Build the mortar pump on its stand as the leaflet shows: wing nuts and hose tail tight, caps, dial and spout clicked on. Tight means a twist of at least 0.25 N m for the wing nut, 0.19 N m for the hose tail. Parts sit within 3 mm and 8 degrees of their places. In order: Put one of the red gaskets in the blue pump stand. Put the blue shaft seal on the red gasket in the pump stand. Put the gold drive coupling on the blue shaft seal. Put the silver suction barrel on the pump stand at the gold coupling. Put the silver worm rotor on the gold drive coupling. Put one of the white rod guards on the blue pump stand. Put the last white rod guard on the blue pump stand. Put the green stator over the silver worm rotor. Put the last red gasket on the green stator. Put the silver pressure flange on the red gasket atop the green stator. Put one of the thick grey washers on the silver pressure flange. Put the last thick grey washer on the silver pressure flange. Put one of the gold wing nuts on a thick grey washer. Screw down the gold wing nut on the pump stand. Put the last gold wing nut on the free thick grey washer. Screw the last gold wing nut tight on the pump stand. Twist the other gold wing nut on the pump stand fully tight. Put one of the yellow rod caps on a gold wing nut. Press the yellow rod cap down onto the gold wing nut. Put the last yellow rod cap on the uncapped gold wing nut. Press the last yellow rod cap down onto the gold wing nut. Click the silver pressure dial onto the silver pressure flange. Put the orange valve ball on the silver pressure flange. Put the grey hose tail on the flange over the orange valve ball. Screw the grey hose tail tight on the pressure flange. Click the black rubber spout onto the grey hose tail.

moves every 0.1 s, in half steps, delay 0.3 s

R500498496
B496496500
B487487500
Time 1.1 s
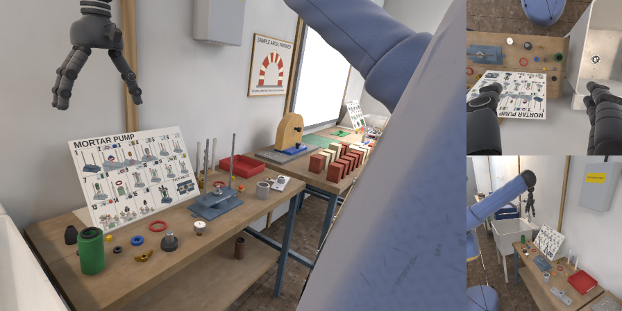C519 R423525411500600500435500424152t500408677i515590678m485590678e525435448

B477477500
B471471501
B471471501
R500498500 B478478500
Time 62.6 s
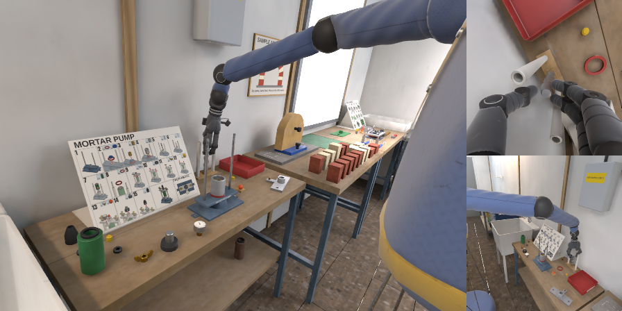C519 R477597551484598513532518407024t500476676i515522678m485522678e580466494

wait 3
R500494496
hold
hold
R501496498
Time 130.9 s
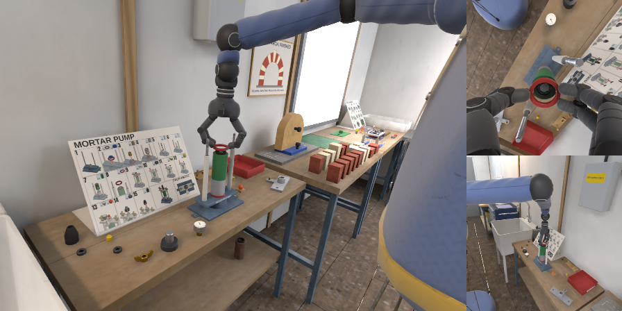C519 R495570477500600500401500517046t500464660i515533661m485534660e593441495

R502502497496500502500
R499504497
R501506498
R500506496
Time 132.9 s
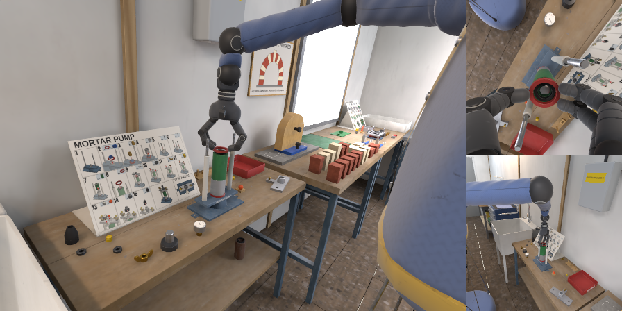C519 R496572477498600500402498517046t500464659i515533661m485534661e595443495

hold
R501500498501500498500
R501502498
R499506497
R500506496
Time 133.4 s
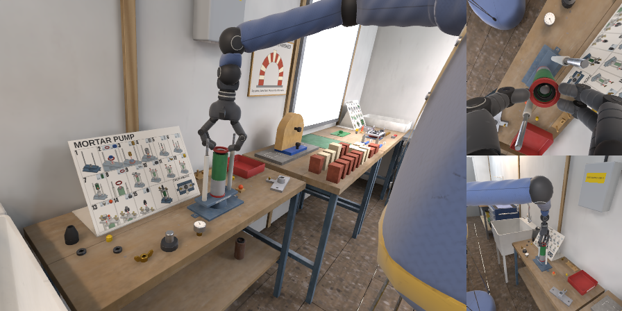C519 R496572477498600500402498517046t500464659i515533661m485534661e595443495

R502506497
R501506498
R499506497
R500496496
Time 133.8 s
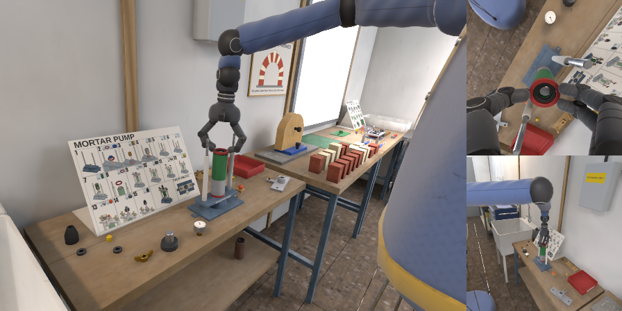C519 R496574477499600501402498517046t500464659i515533661m485534661e594444495

hold
hold
hold
hold
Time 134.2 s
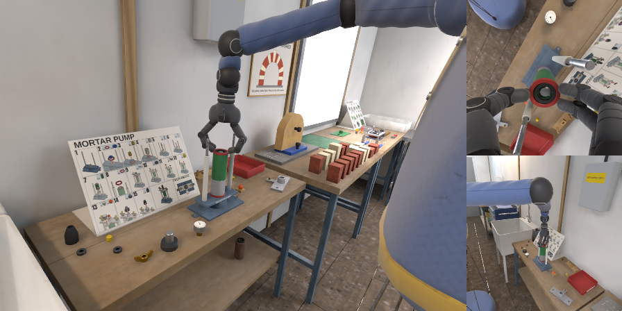C519 R496574477498600501402498517046t500464659i515533660m485533660e594444495

hold
Rt500502499i500497499m500499500
Rt500501500i500499500
Rt500499501i500501500m500501500
Rt500498503i500502500m500502501
Rt500498503
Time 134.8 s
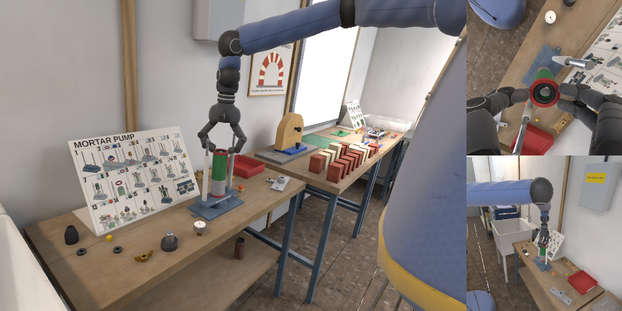C519 R496574477499600501402498517046t500464659i515533660m485533660e594444495

Rm500502501
Ri500501500
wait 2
R499478497
R506460497
R534460492t500501498i500502502m500501501
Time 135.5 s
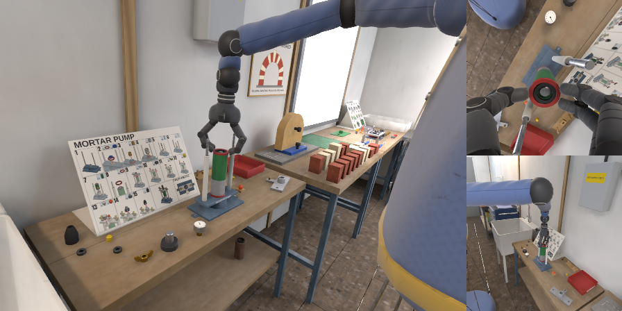C519 R496574477498600501402498517051t500462662i515535661m485536662e594444495

R566472485t500500499
R588484483i500501502e583496508
R596494485e588500506
R595506494500498500500e588512504
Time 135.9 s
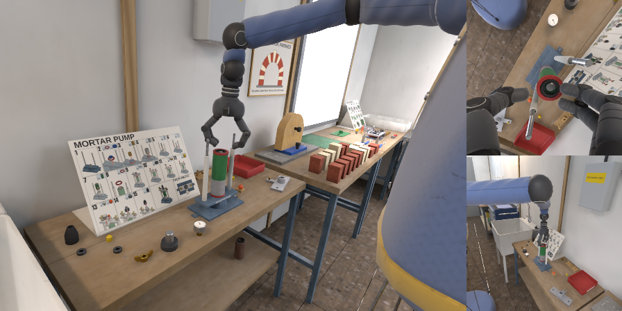C519 R501568476498600501402498517051t500463661i515536662m485536662e598442496

R593516511501496498500e590520503
R585530541499492497500e585524500
R575544566499488497500e579530499
R567550580501486498500e568532497
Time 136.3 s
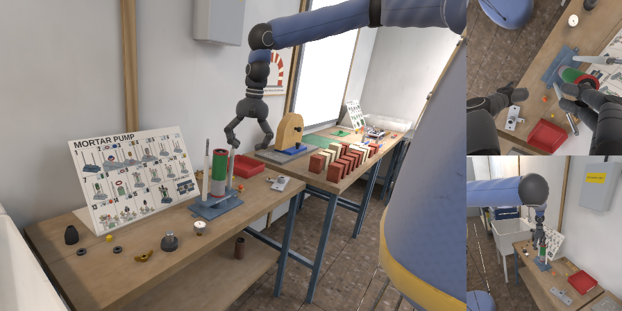C519 R521568475497600501401497516052t500462661i515537663m485537662e617442497

R563552587500486500500e560530495
R559552586500486500500e551528495
R560554589501486498500e544528495
R560554589503486499500e537528496
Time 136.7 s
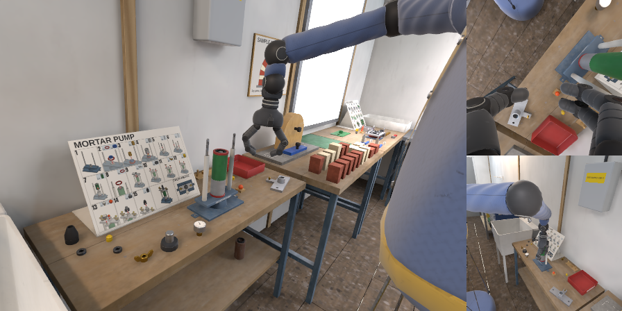C519 R537578490499600501400499507052t500462661i515537663m485537662e634447497

R559552586503486499500e530524496
R559552586503486499500e523522497
R559554586502486501500e520522497
R560552589502486501500
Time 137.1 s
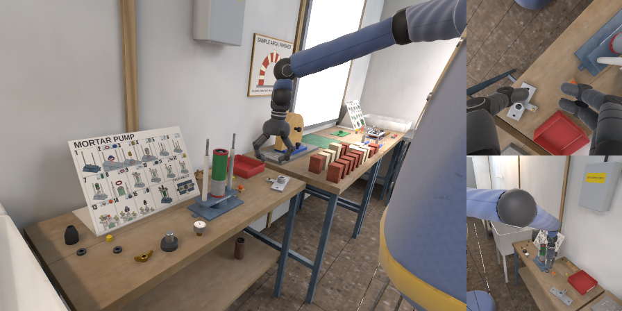C519 R550590510499600500400499496052t500462661i515537663m485537663e644453496

R557552585503486499500
R549558572503488499500
R536558555502492501500
R520550530502494501500
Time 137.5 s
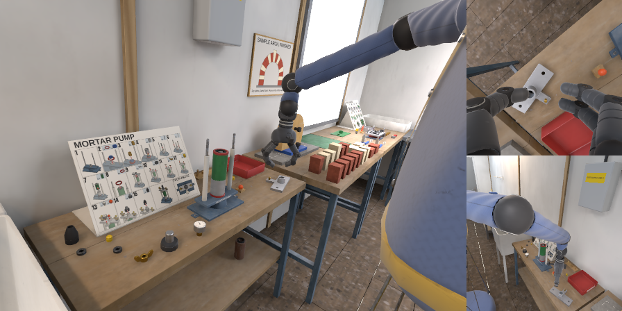C519 R563603529500600499401499485052t500462661i515537663m485537663e648457495

R507538511e490536501
R501516498504500500500
R500502496
hold
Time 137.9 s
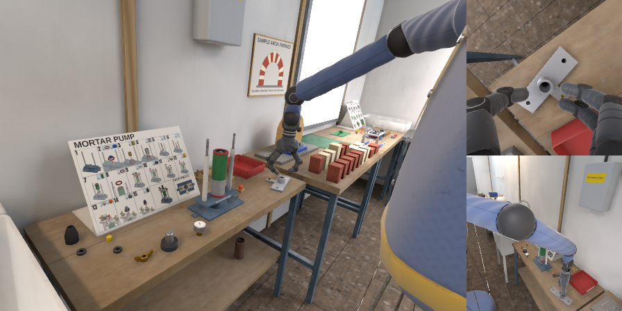C519 R570615540500600499402500479052t500462661i515537663m485537663e646463496

hold
hold
hold
R500510496t500505497i500495497m500494497e496520500
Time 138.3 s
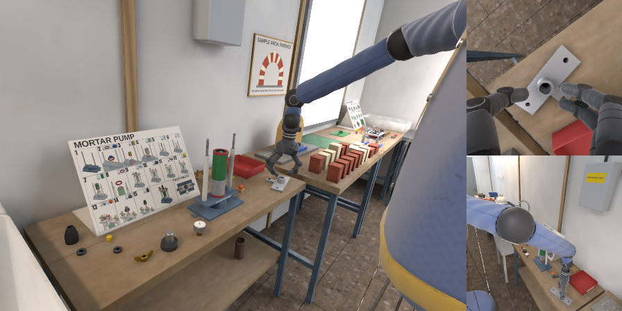C519 R570617540500600500402500479052t500462661i515537663m485537663e647465495

R499522493e496536500
R501530494498500499500t500504498
R500528496t500500499i500500499m500500499
R499520497t500499500i500499500m500499500
R499510497t500498501
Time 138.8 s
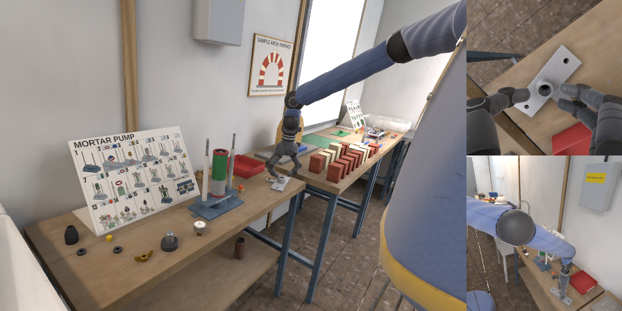C519 R570620539500600500402500479045t500466659i515533661m485532660e647469495

Rt500501500
R502498497t500502500
hold
hold
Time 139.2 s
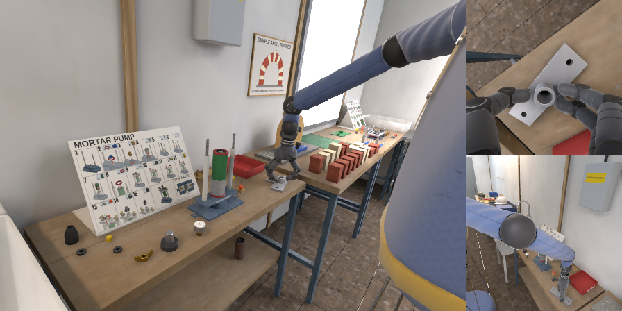C519 R570625539500600499402500479043t500466659i515532660m485531660e645472496

Rt500505500i500496500m500496500
Rt500505500i500495500
Rt500505500i500495500m500495500
Rt500503500i500495500m500496501
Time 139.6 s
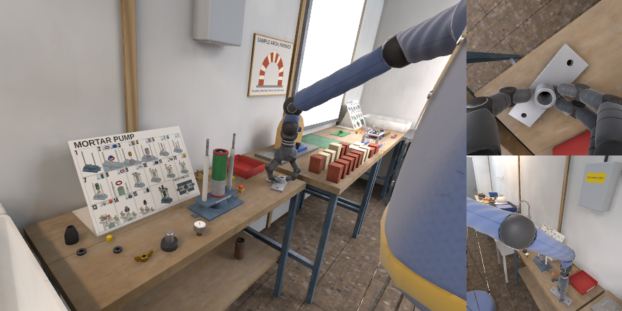C519 R570625539500600500402500479041t500468659i515531660m485530660e645472496

Ri500495500m500496501
Rt500497500i500495500m500495500
Ri500495500m500500499
Rt500502499i500499499m500498499
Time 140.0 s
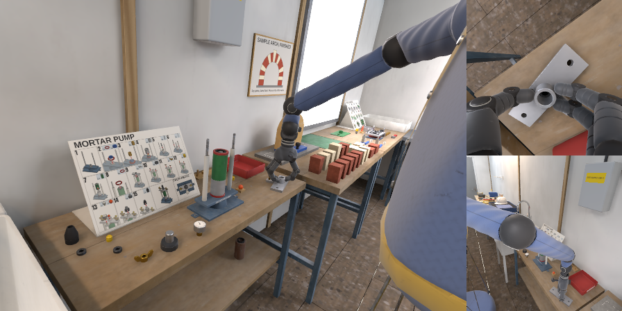C519 R570625539500600500402500479030t500473659i515525660m485525660e645472495

Rt500509496i500496497m500495497
Rt500510496i500495497m500493497
Rt500506498m500494498
Rt500507497i500494497
Rm500493497
R499494497t500509496i500492497m500491497
Rt500510496i500491497
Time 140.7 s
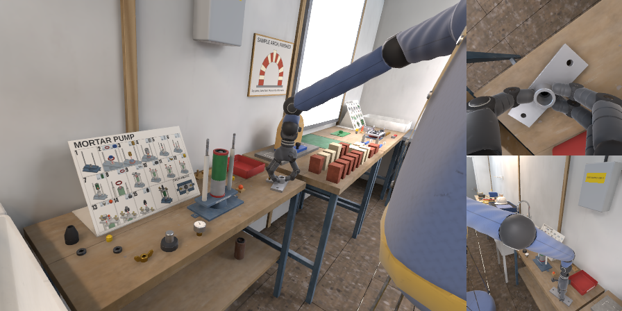C519 R570625539500600500402500479027t500473658i515522660m485523660e645472495

Rt500511495i500491496m500490496
R501494498i500490496
Rt500512494m500489495
hold
R499482497t500512495i500490495
R499462497
R497432494500496500500
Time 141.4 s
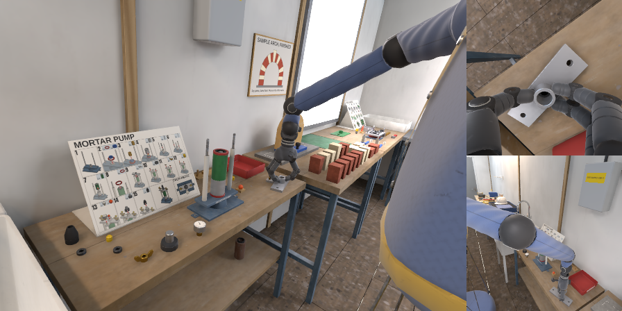C519 R570625539500600500402500479026t500474658i515522660m485522660e645472495

R491400488500488500500
R477380480500476500500e518454496
R464374470500464500500e505448498
R450380458500448500500e493452501
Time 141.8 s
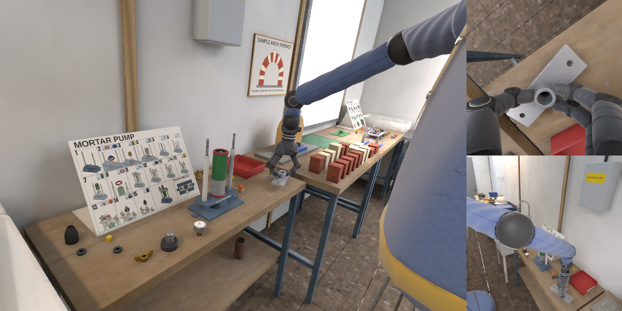C519 R570616539500600500403500477025t500474658i515522660m485523660e648469495

R438394447501434498500e479458504
R429406439499424497500e464460507
R423412433498416499500e449456508
R422418430498414499500
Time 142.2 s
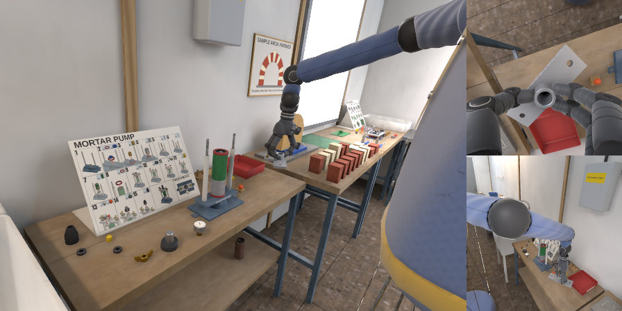C519 R561591532499600501415499448025t500474658i515522660m485523660e653458494

R418414430500412500500
R419418431501414498500
R420418430498414499500e434452504
R420418429498414499500e433450501
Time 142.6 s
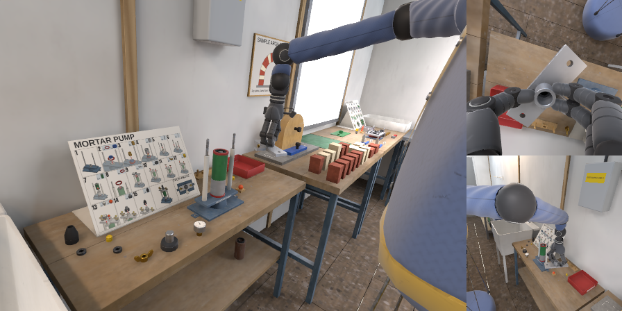C519 R545573518499600500461500408025t500474658i515522660m485523660e645449495

R421418432500414500500e430448497
R421420432500416500500e430448494
R421418432498416499500e429446492
R422420430498414499500e428448489
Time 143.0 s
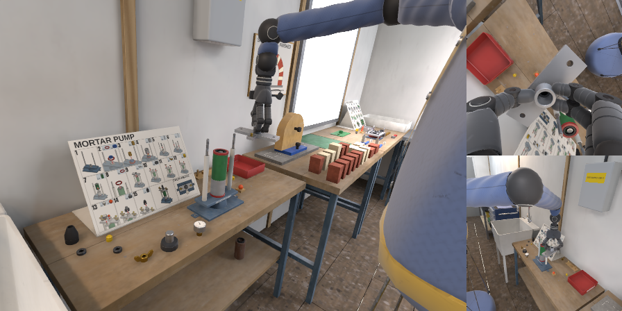C519 R528557504500600501526501403025t500474658i515522660m485523660e632438496

R422422430500414500500e426448485
R422436430500414500500e420452482
R425460434500416500500e420464482
R438504447500434500500e432494491
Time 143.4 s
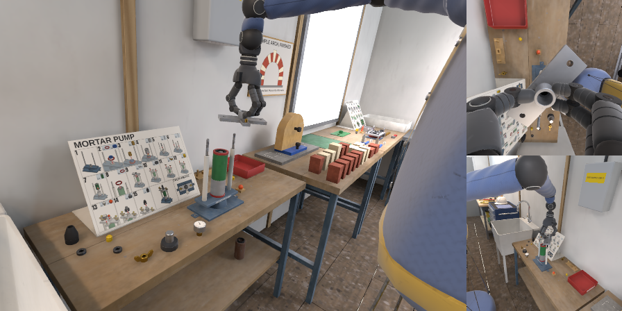C519 R511540490500600500579500439025t500474658i515522660m485523660e616426494

R467558470498464499500e452528503
R491582488497486501500e473546510
R501568498e491540511
R504540498
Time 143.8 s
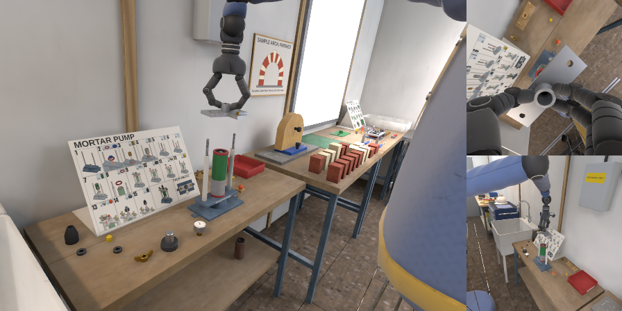C519 R496537478500600501599500489025t500474658i515522660m485523660e599418490

R503522495
R500508496
R500500496
hold
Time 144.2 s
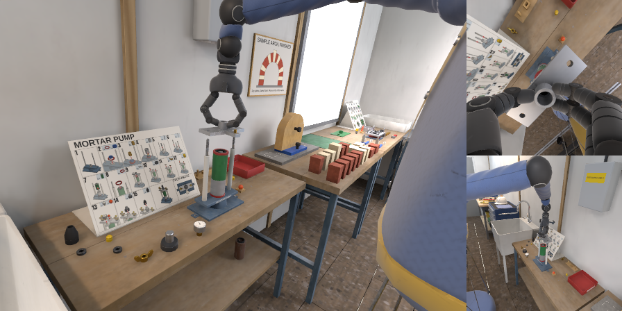C519 R496551478500600500600500492025t500474658i515522660m485523660e595425492

Rt500510496m500488494
hold
hold
hold
